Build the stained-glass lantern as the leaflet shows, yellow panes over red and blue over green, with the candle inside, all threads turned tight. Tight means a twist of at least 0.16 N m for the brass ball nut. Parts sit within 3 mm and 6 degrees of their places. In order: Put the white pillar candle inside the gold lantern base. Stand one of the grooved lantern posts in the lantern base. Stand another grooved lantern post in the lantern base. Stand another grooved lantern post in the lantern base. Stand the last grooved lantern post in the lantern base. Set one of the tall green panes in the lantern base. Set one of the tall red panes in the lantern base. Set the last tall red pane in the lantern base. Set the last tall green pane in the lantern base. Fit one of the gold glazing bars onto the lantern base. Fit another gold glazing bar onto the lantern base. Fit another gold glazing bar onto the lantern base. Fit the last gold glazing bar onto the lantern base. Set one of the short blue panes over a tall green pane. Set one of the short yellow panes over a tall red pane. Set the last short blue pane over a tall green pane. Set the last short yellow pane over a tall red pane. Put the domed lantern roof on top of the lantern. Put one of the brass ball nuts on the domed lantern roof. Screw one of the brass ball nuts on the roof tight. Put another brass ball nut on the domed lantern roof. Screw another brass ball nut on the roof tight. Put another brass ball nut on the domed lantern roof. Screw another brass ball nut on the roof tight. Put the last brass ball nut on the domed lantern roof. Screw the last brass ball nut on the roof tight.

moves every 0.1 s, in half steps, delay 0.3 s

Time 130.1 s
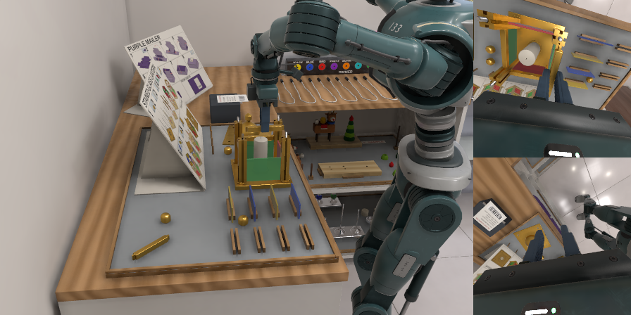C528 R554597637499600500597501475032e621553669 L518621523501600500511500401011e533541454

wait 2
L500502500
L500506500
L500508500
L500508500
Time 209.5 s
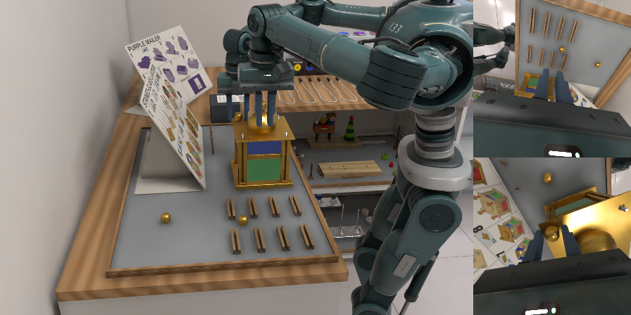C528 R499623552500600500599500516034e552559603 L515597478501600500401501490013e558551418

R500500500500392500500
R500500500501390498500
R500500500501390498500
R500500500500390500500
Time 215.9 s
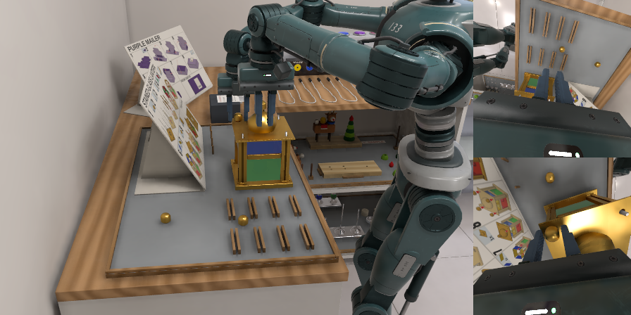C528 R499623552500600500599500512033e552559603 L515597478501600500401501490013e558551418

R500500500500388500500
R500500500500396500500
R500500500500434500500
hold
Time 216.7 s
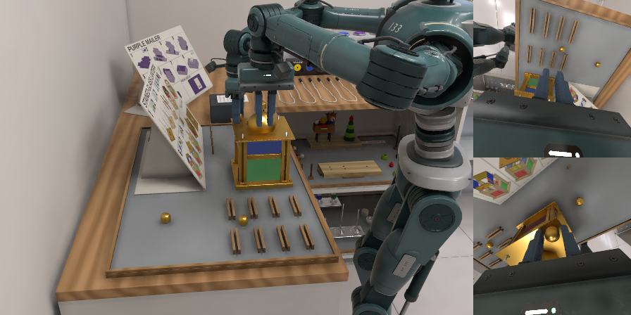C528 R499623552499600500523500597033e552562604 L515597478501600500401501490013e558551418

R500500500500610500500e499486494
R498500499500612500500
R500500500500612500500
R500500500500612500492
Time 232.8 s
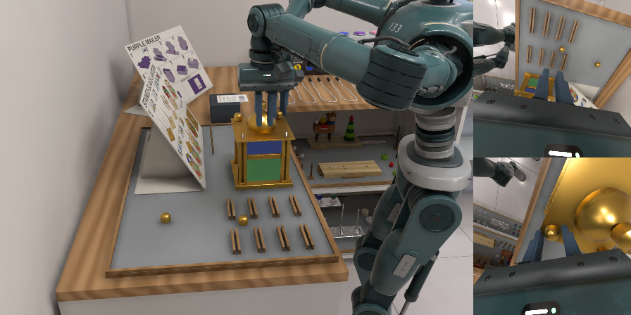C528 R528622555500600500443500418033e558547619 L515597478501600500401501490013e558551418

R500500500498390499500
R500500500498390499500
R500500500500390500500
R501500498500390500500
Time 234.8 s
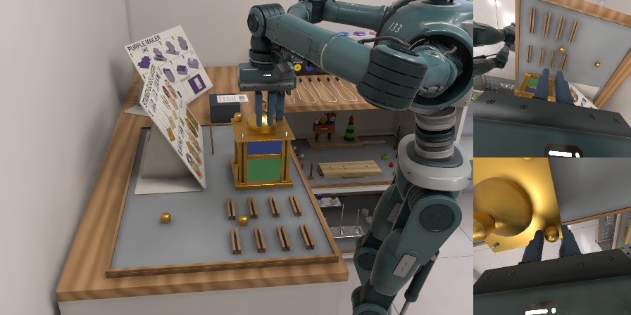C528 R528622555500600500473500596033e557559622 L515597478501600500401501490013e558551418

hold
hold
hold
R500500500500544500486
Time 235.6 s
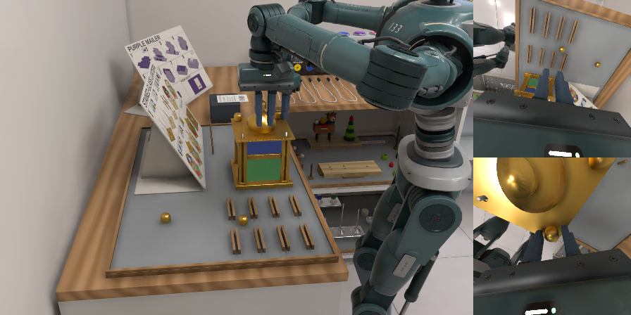C528 R528622555500600500439500579028e557560622 L515597478501600500401501490013e558551418

R499500502500610500492
R499500502502610501500
R499500502502610501500
R499500502502610501500
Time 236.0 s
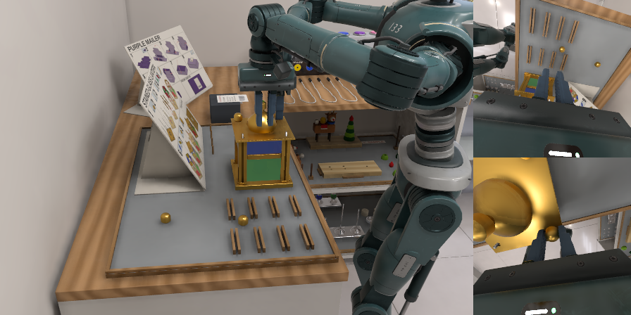C528 R528622555500600500505500600024e557558622 L515597478501600500401501490013e558551418

R499500502503610500500
R499500502501610498500
R499500502500610500500
R499500502502610501500
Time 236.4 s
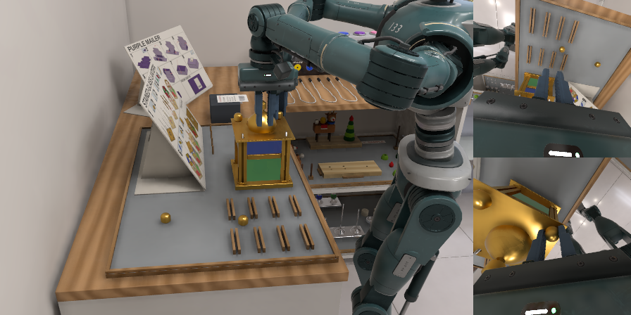C528 R528622555500600500581500558024e557556622 L515597478501600500401501490013e558551418

R499500502502610501500e501484496
R499500502502610501500
R499502502500610500500
R499502502500610500500
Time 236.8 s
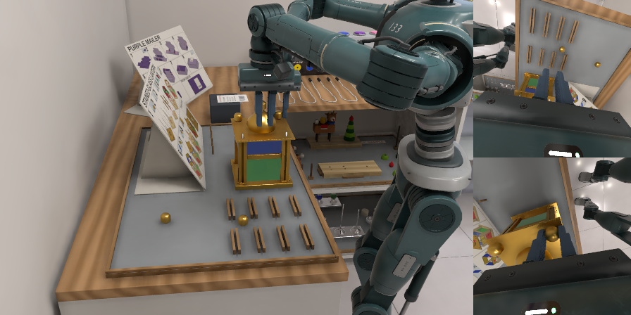C528 R528622555500600500598500482024e557554621 L515597478501600500401501490013e558551418

R499502502502610501500
R499502502503610500500e500482490
R499502502503610500500
R499502502502610501500
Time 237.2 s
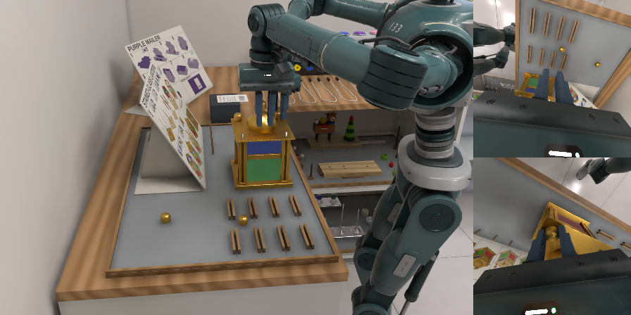C528 R528622555500600499563500423024e558552621 L515597478501600500401501490013e558551418

R499502502502610501500
R499502502502610501500
R498502503502610501500
R498502503503610500500e503478490
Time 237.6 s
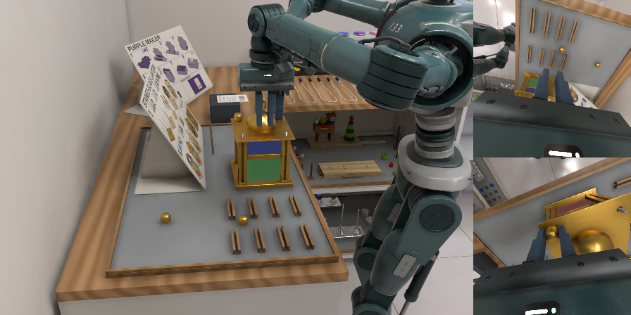C528 R528622554500600500489500401024e558549620 L515597478501600500401501490013e558551418

R498502503503610500500
R498502503502610501500
R498502503502604501500
R498502503500566500500
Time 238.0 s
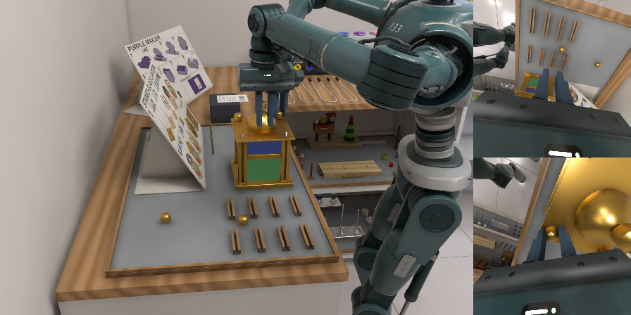C528 R528622554500600500415500448024e559544618 L515597478501600500401501490013e558551418

R498502503500526500500
hold
hold
R500500500500500500500
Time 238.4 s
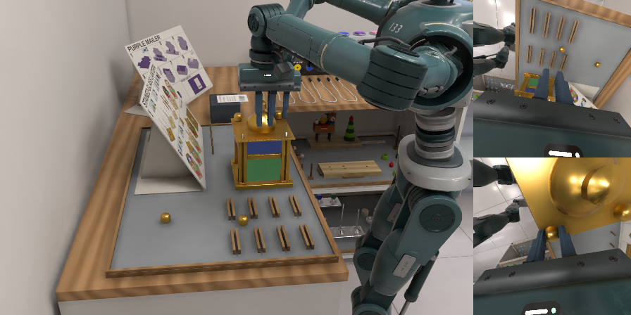C528 R528622554500600500400500503024e559542617 L515597478501600500401501490013e558551418

hold
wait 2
R499500502500454500510
R498502503501408498509
R498502503500390500500
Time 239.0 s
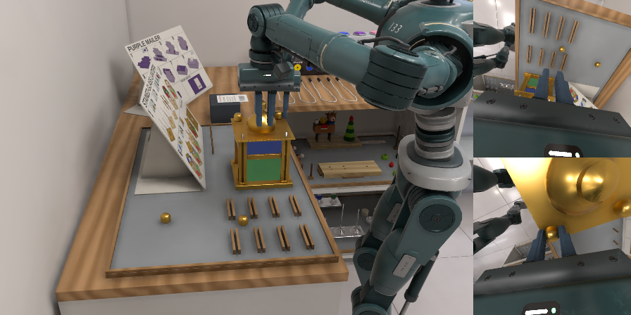C528 R528622554500600499400500506024e559542617 L515597478501600500401501490013e558551418

R500500500500390500500
R501500498500390500500
R500500500500390500500
R500500500500390500500
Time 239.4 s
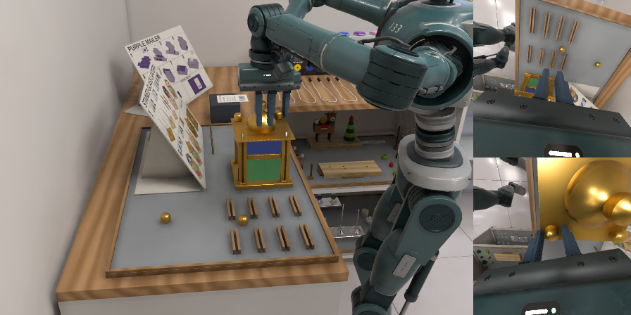C528 R528623555500600500416500446033e558546619 L515597478501600500401501490013e558551418

R500500500500390500500
R501500498498390499500e499510504
R500500500498390499500
R500500500500390500500
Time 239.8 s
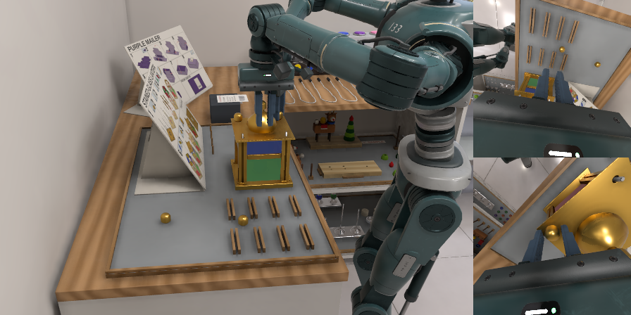C528 R528623555500600500471500404033e558549620 L515597478501600500401501490013e558551418

R500500500500390500500
R501500498500388500500
R500500500498390499500
R500502500498390499500e499510502
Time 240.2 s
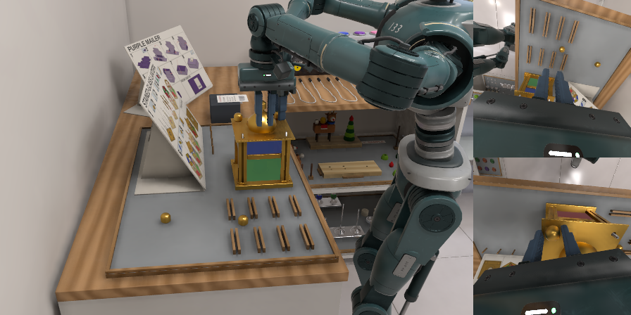C528 R528623555500600500548500412033e558552620 L515597478501600500401501490013e558551418

R500500500500390500500
R500500500500390500500
R501500498500390500500
R500500500498390499500
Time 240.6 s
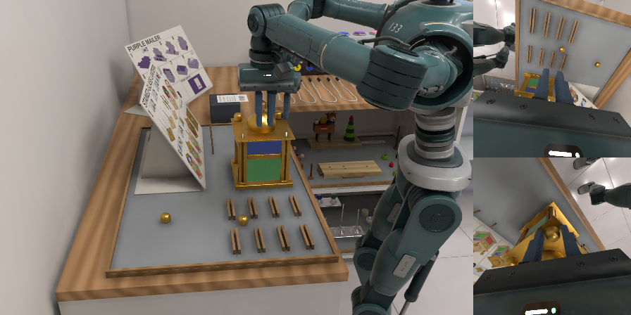C528 R528623555500600500599500484033e557555621 L515597478501600500401501490013e558551418

R500500500498390499500
R500500500500390500500e500502500
R500500500500390500500
R500500500500390500500
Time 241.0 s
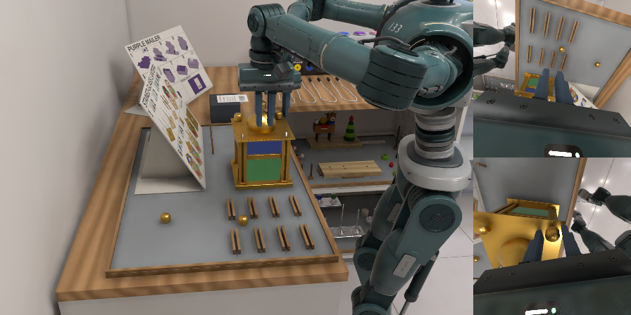C528 R528623555500600500585500552033e557557622 L515597478501600500401501490013e558551418

R500500500498390499500
R500500500498390499500
R500500500500390500500
R500500500500390500500
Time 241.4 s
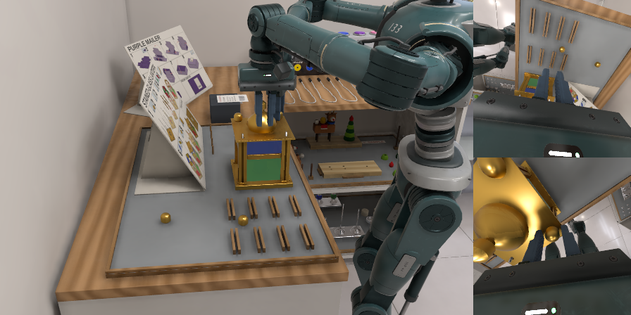C528 R528623555500600500522500598033e557558622 L515597478501600500401501490013e558551418

R500500500500396500500e500500500
R500500500500434500500
hold
R500500500500496500500
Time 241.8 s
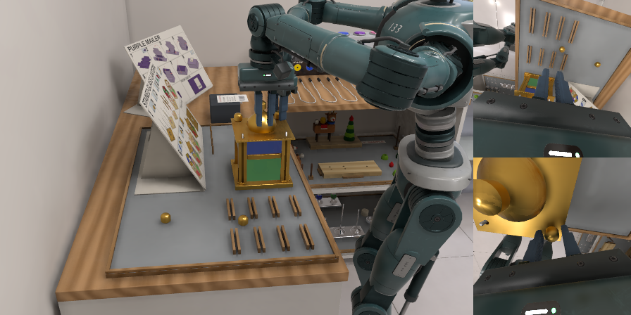C528 R528623555500600500437500577033e557560622 L515597478501600500401501490013e558551418

R500500500
hold
hold
hold
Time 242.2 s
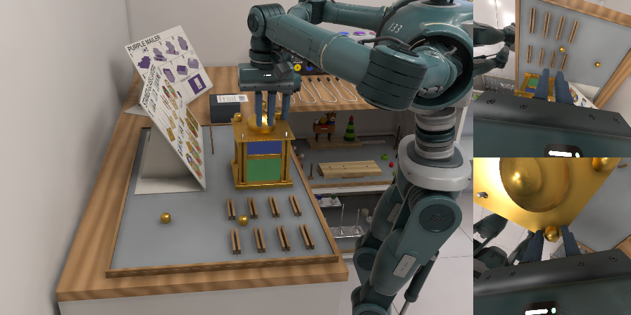C528 R528623555500600500423500563033e557560622 L515597478501600500401501490013e558551418

R500500500500546500486
R500500500500590500500
R500500500500608500500
R499500502500610500500
R499500502500610500500
R499500502502610501493e501484498
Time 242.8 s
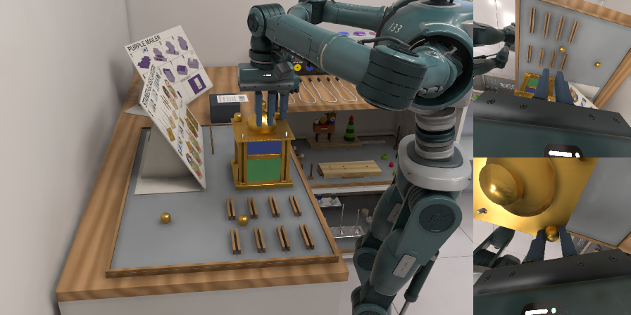C528 R528623555500600500455500589024e557560622 L515597478501600500401501490013e558551418

R499502502502610501504
R500502500502612501500
R500502500500612500500
R500502500500610500500
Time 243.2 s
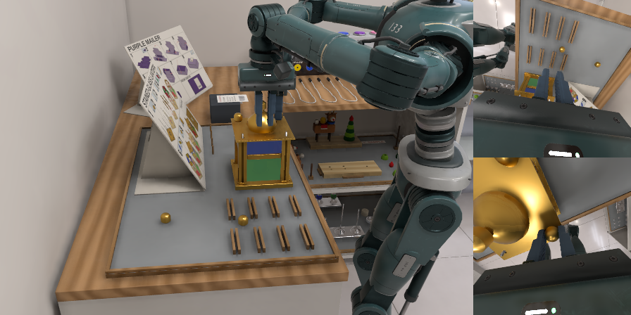C528 R528623555500600500533500595023e557557622 L515597478501600500401501490013e558551418

R499502502500610500500
R499502502500610500500
R499502502501610498500e501486496
R499502502501610498500
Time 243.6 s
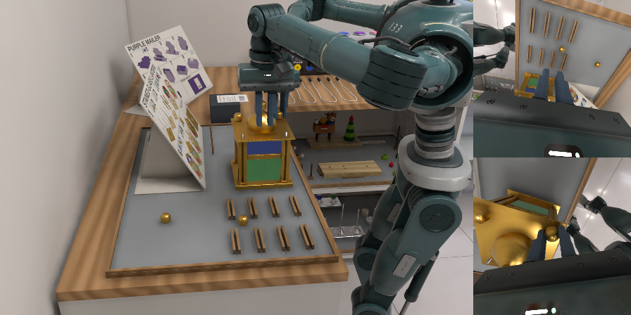C528 R528623555500600500586500550023e557556622 L515597478501600500401501490013e558551418

R499502502500610500500
R499502502502610501500
R499502502502610501500
R499502502502610501500
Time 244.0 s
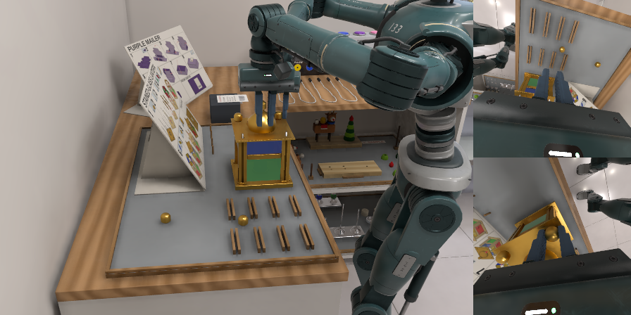C528 R528623555500600500593500463023e558554621 L515597478501600500401501490013e558552418

R499502502503612500500
R499502502503612500500e501482493
R499502502502610501500
R498502503502610501500
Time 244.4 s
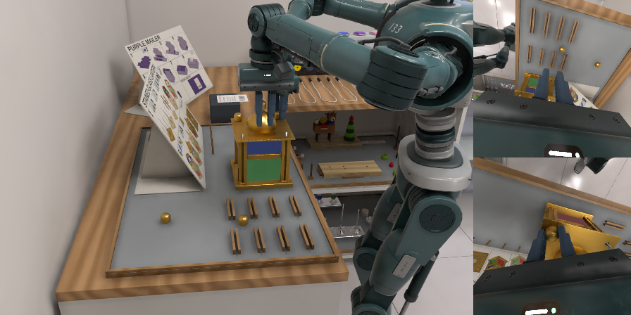C528 R528623554500600500547500412023e558552621 L515597478501600500401501490013e558551418

R498502503502610501500
R498502503503610500500
R498502503503610500500
R498502503502610501500e503478490
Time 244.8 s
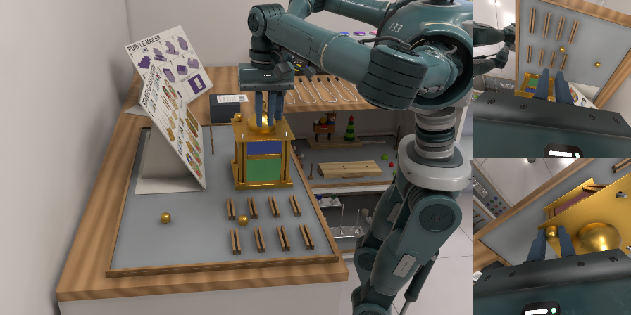C528 R528623554500600499459499409023e558548620 L515597478501600500401501490013e558551418

R498502503502610501500
R498502503502604501500
R498502503502566501500
hold
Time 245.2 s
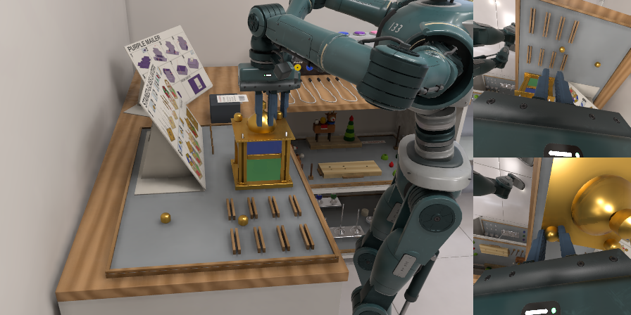C528 R528623554500600500406500466023e559545618 L515597478501600500401501490013e558551418

R498502503501504498500
hold
hold
R499500502500500500500
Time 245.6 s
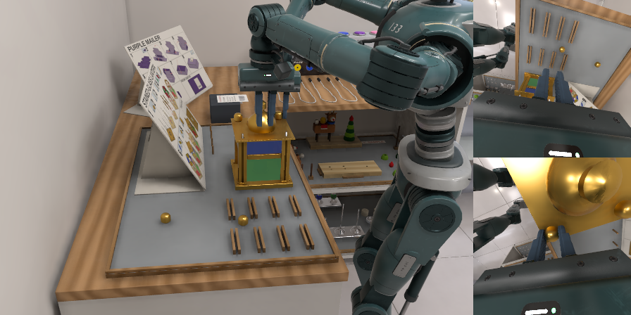C528 R528623554500600499400500504023e559543617 L515597478501600500401501490013e558551418

hold
hold
hold
R500500500500500500500
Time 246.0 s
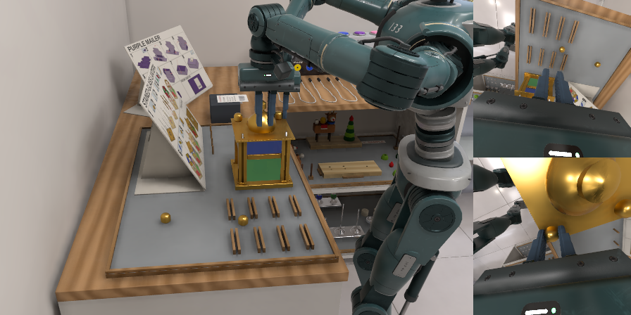C528 R528623554500600500400500506023e559543617 L515597478501600500401501490013e558551418

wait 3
R500500500500490500510
R499502502500452500500
R498502503500414500500
R499502502500394500500
R500500500500390500500
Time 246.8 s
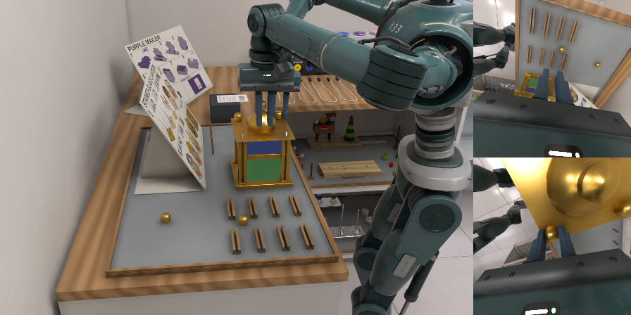C528 R528623554500600500400500503023e559543617 L515597478501600500401501490013e558551418

R500500500500390500500
R501500498500390500500
R500500500500388500500
R500500500500388500500
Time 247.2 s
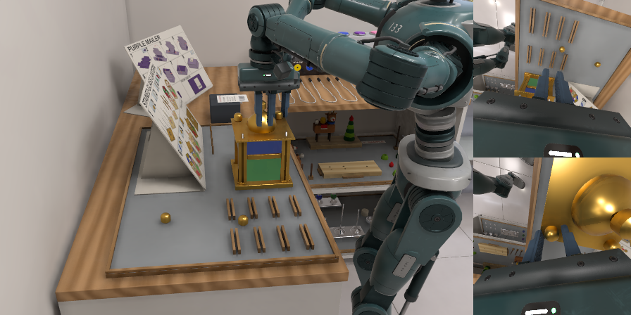C528 R528623555500600500428500431033e558548619 L515597478501600500401501490013e558551418

R500500500500390500500e499508502
R500500500498390499500
R501500498498390499500
R500500500500390500500
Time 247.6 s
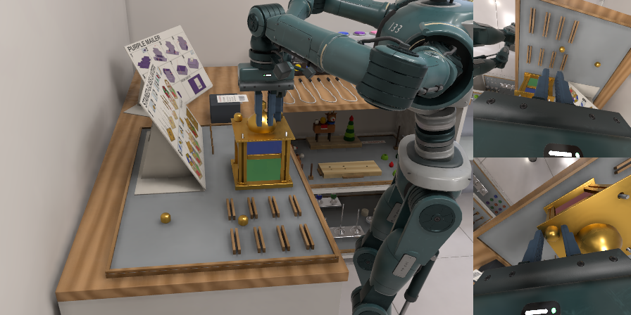C528 R528623555500600500491500400033e558551620 L515597478501600500401501490013e558551418

R500500500500390500500
R500500500500390500500
R500500500498390499500
R500500500498390499500e500504503
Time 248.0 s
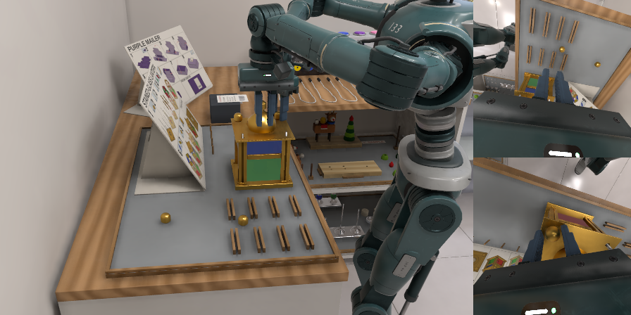C528 R528623555500600500573500431033e557554621 L515597478501600500401501490013e558551418

R500500500500390500500
R500500500500390500500
R501500498500390500500
R500500500498390499500
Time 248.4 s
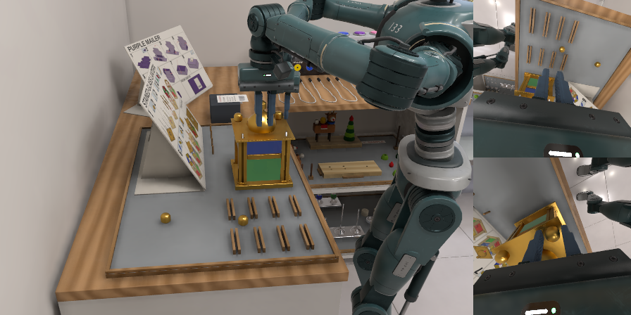C528 R528623555500600500600500505033e557556621 L515597478501600500401501490013e558551418

R500500500498390499500
R500500500500390500500
R500500500500390500500
R500500500500390500500e500500500
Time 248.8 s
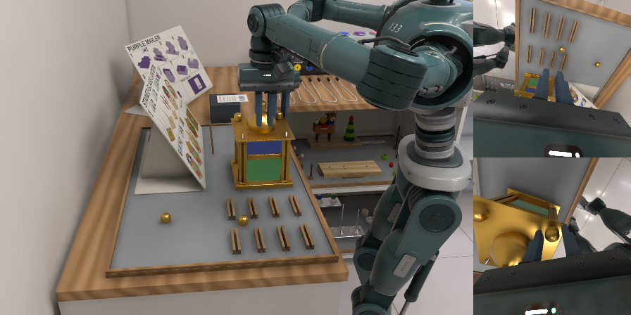C528 R528623555500600500566500575033e557558622 L515597478501600500401501490013e558551418

R500500500500390500500
R500500500500390500500
R500500500498388499500
R500500500498396499500
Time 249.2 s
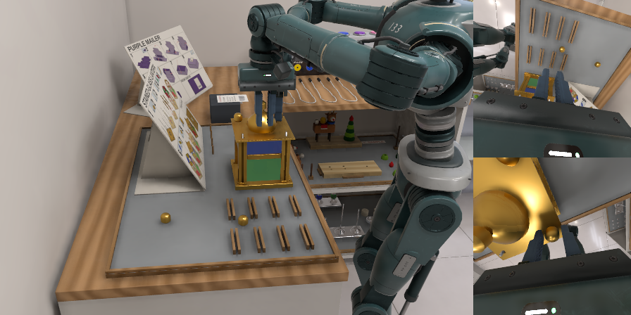C528 R528623555500600500491500600033e557559622 L515597478501600500401501490013e558551418

R500500500500436500500
R500500500500476500500
hold
hold
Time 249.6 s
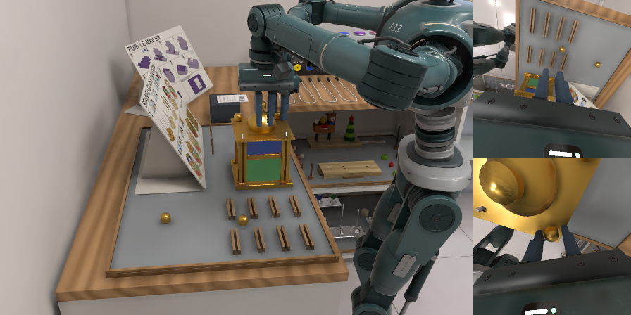C528 R528623555500600500430500571033e557561622 L515597478501600500401501490013e558551418

R500500500502546501486
R500500500502590501500
R500500500500608500500e502488501
R500500500500610500500
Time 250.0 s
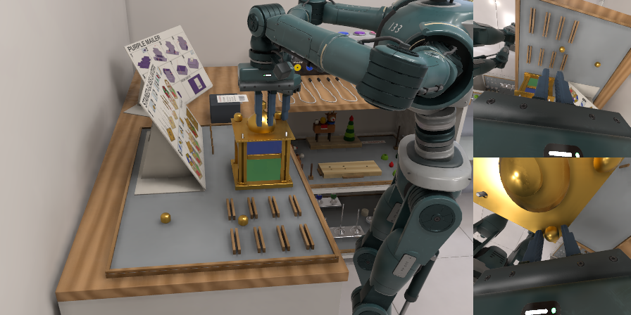C528 R528623555500600500425500566033e557561622 L515597478501600500401501490013e558551418

R499500502500610500500
R499500502500610500492
R499500502502610501500
R499500502502610501500
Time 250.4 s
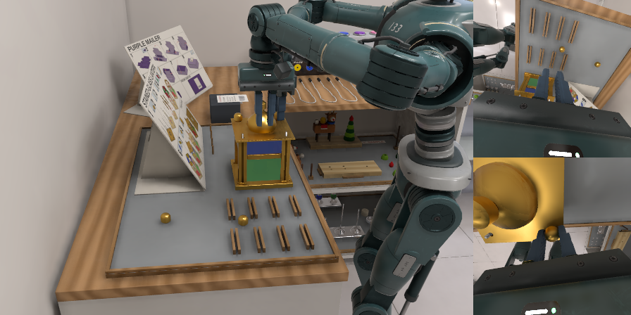C528 R528623555500600500483500599024e557559622 L515597478501600500401501490013e558551418

R499502502500610500500
R499502502500610500500e501488498
R499502502500612500500
R499502502503612500500
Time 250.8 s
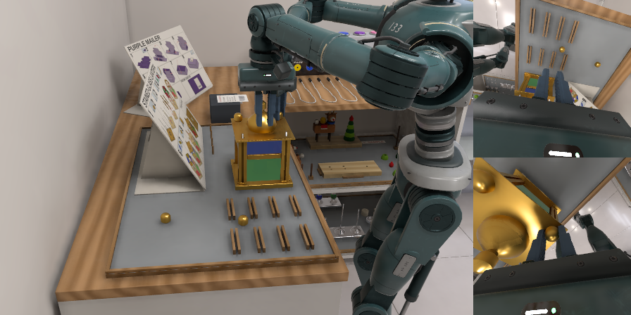C528 R528623555500600500567500574024e557558622 L515597478501600500401501490013e558551418

R499502502503610500500
R499502502500610500500
R499502502500610500500
R499502502500610500500e501484496
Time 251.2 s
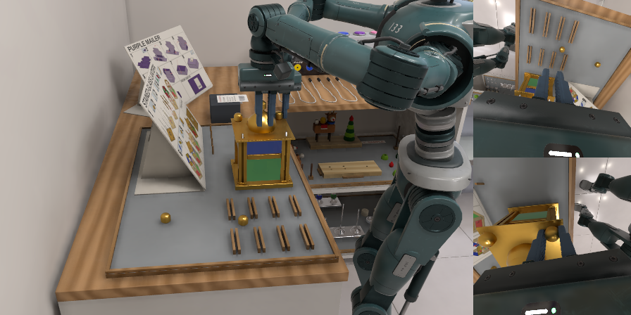C528 R528623554500600500600500503024e557556621 L515597478501600500401501490013e558551418

R499502502502610501500
R499502502503610500500
R499502502501610498500
R499502502502612501500
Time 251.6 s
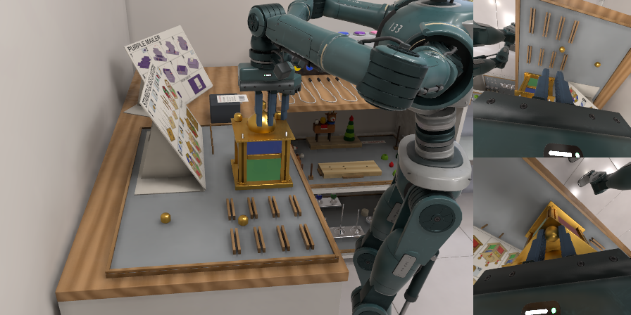C528 R528623554500600500578500437024e557554621 L515597478501600500401501490013e558551418

R499502502502612501500
R499502502502610501500
R499502502502610501500
R499502502500610500500e502480491
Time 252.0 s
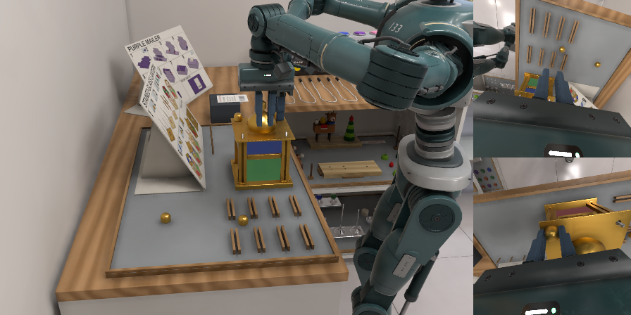C528 R528623554500600500509500400024e558551620 L515597478501600500401501490013e558551418

R499502502501610498500
R499502502503606500500
R499502502502582501500
R500500500500478500500
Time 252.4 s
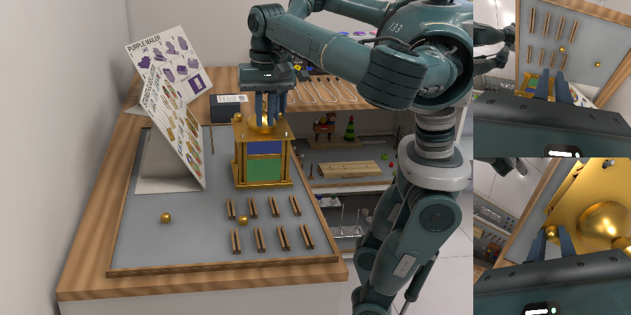C528 R528623554500600499434499425024e558548619 L515597478501600500401501490013e558551418

R498500499498448499504
hold
hold
hold
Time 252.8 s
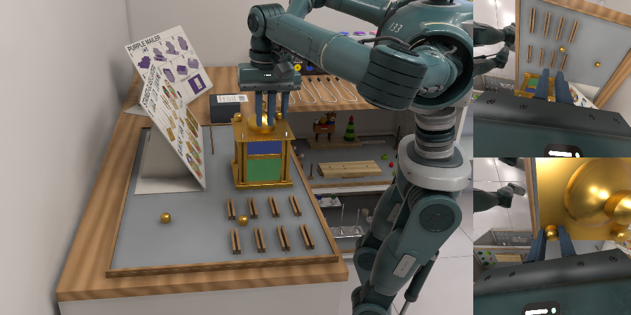C528 R528623555500600500410500456023e558546619 L515597478501600500401501490013e558551418

R501500498500524500500
R501500498500544500500
R501500498500534500500
hold
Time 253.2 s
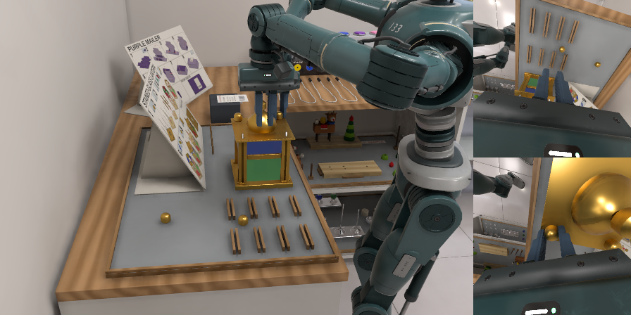C528 R528623555500600500414500448023e558547619 L515597478501600500401501490013e558551418

hold
R498500499500502500511 L490510500502492501523
L474522500503480500500
L450540502504462501500
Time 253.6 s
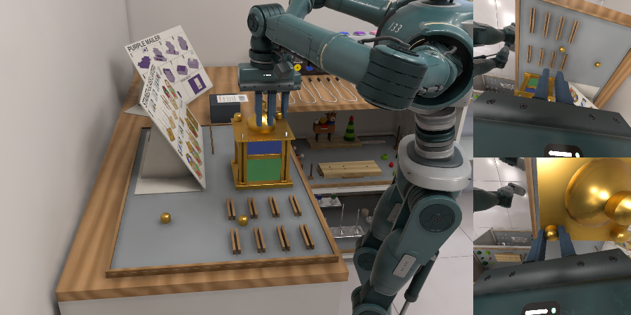C528 R528623555500600500406500465023e558546619 L515597478501600500401501490013e558551418

L429556506506446502500
L414568506508434503500
R502498501 L407574506509428505500
R502484501 L405576504509428507500e461506533
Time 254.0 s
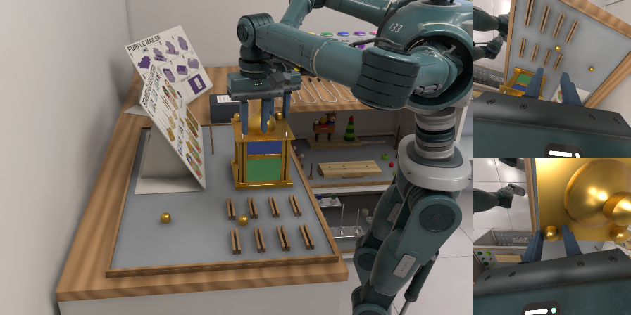C528 R528623554500600500406500466034e558546618 L508603479500600502405501470036e556552419

R502464501 L404576503508428509500
R502440507 L404574503505426509500
R505426517 L404574503504426511500
R514434547 L404574503504426511500
